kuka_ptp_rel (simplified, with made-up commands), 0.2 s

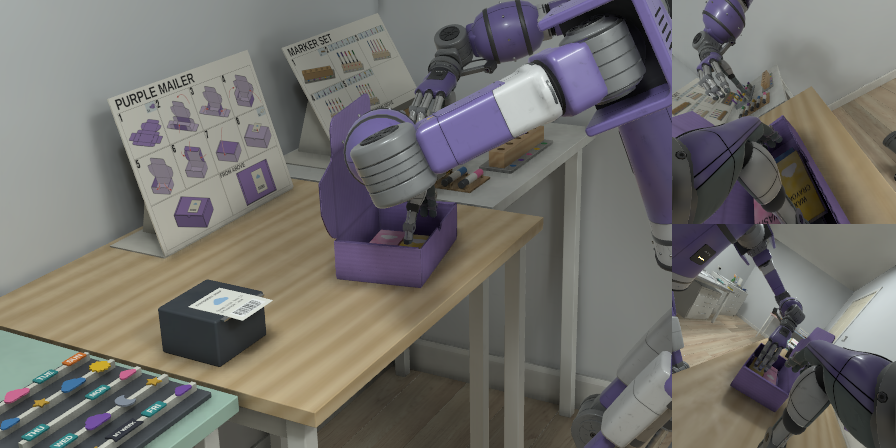R joints 84 74 -73 88 146 -69 -95, 433 -271 932, 1 40 -92, 3 91 40, 96, tips 16 -14 122, 21 108 123, 4 109 125, -12 109 120. L joints 90 35 -89 109 78 -47 -20, 393 -30 848, 1 -2 -100, 1 100 -2, 96, tips 15 16 121, 21 -110 122, 4 -110 124, -13 -110 120. Torso joints 435. Base. Camera -145 1705 1548, 35 -87 -36, -93 -35 -5

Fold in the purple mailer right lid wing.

R: PTP_REL {A1 -0.16, A2 -0.09, A3 -0.09, A4 -0.10, A5 0.01, A6 0.07, A7 -0.14}
L: PTP_REL {A1 2.24, A2 2.24, A3 0.12, A4 4.16, A5 -4.41, A6 -0.72, A7 8.61}
SET_torso({t1 1.1})
